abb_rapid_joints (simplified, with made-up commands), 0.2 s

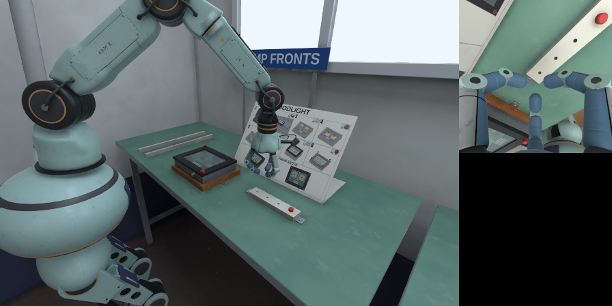R joints 31 40 92 6 42 127, 454 -286 87, 0 1 -100, -95 -30 0, 25, tips 0 -21 133, 18 10 132, -18 10 133. Torso joints 291. Base. Camera -19 -722 450, 55 73 -41, 80 -61 -1
MoveAbsJ [31.4,40.1,92.2,5.9,42.0,127.0], v10, fine, tool0;
g_MoveTo 25.4;
Set_thumb [0.0,-20.9,132.8];
Set_index [17.8,10.4,132.5];
Set_middle [-17.8,10.2,132.5];
Set_torso [290.6];
Set_base [0.0,0.0,0.0];

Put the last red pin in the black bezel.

MoveAbsJ [35.9,44.8,85.4,6.2,44.5,119.4], v300, fine, tool0;
g_MoveTo 25.9;
Set_thumb [0.0,-21.5,133.6];
Set_index [18.3,10.9,132.9];
Set_middle [-17.9,10.3,132.5];
Set_base [-0.1,-0.1,0.0];
